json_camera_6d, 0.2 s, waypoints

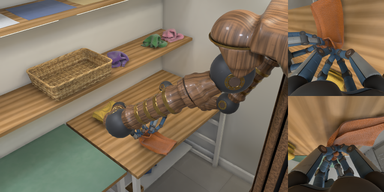R 40 212 1720, -33 93 18, 8 22 -97, 2, tips 0 -6 178, 10 4 178, -6 15 178, -21 -1 173. L -32 226 1668, 34 55 76, 8 79 -61, 3, tips 0 9 179, 14 -2 179, 0 -14 178, -8 -2 180. Base. Camera 1196, -3 -83 -55
{"right": {"position": [0.040, 0.212, 1.720], "rotation": [0.940, 0.306, 0.147, 0.081, 0.218, -0.973], "gripper": 0.002, "thumb": [0.000, -0.006, 0.178], "index": [0.010, 0.004, 0.178], "middle": [-0.006, 0.015, 0.178], "ring": [-0.021, -0.001, 0.173]}, "left": {"position": [-0.032, 0.226, 1.668], "rotation": [0.938, -0.266, -0.223, 0.079, 0.790, -0.608], "gripper": 0.003, "thumb": [0.000, 0.009, 0.179], "index": [0.014, -0.002, 0.179], "middle": [0.000, -0.014, 0.178], "ring": [-0.008, -0.002, 0.180]}, "base": [0.000, 0.000, 0.000]}

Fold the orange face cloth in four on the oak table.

{"right": {"position": [0.036, 0.209, 1.725], "rotation": [0.943, 0.301, 0.144, 0.079, 0.219, -0.973], "gripper": 0.000, "thumb": [0.000, 0.024, 0.155], "index": [-0.032, 0.000, 0.142], "middle": [0.000, -0.027, 0.144], "ring": [0.007, 0.000, 0.153]}, "left": {"position": [-0.038, 0.224, 1.673], "rotation": [0.938, -0.266, -0.223, 0.080, 0.790, -0.607], "gripper": 0.000, "thumb": [0.000, -0.007, 0.170], "index": [-0.008, 0.000, 0.165], "middle": [0.000, 0.006, 0.166], "ring": [0.017, 0.000, 0.164]}, "base": [0.000, 0.000, 0.000]}
